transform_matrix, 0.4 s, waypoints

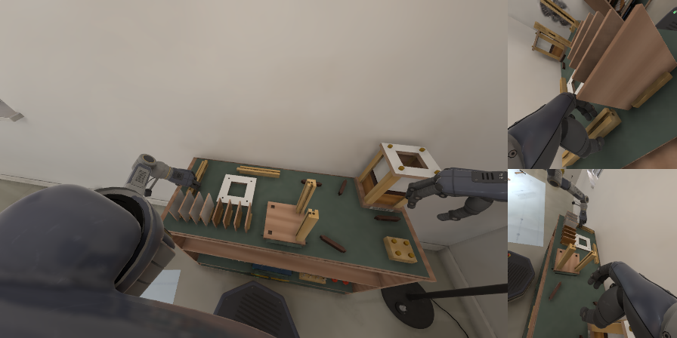R 443 -265 387, 0 0 -100, 23 97 0, 44, tips 15 17 124, 24 76 125, 6 76 125, -10 40 66, -21 39 59. L 413 514 54, 33 9 -94, -24 97 0, 39, tips 15 -20 124, 23 -74 126, 7 -73 125, -10 -40 66, -21 -40 59. Base. Camera 104 32 753, 59 27 -76, 41 -91 0
right matrix: -0.973 0.232 -0.002 0.443 0.232 0.973 0.003 -0.265 0.002 0.003 -1.000 0.387; gripper: 0.044; thumb: 0.015 0.017 0.124; index: 0.024 0.076 0.125; middle: 0.006 0.076 0.125; ring: -0.010 0.040 0.066; little: -0.021 0.039 0.059
left matrix: -0.911 -0.245 0.332 0.413 -0.229 0.970 0.087 0.514 -0.344 0.003 -0.939 0.054; gripper: 0.039; thumb: 0.015 -0.020 0.124; index: 0.023 -0.074 0.126; middle: 0.007 -0.073 0.125; ring: -0.010 -0.040 0.066; little: -0.021 -0.040 0.059
base: 0.000 0.000 0.000

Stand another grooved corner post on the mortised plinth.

right matrix: -0.973 0.232 -0.002 0.443 0.232 0.973 0.004 -0.265 0.003 0.004 -1.000 0.387; ring: -0.010 0.040 0.065
left matrix: -0.911 -0.244 0.333 0.413 -0.228 0.970 0.089 0.514 -0.344 0.005 -0.939 0.038; gripper: 0.025; thumb: 0.015 -0.027 0.125; index: 0.023 -0.066 0.126; middle: 0.007 -0.065 0.125; ring: -0.010 -0.040 0.065; little: -0.022 -0.040 0.059
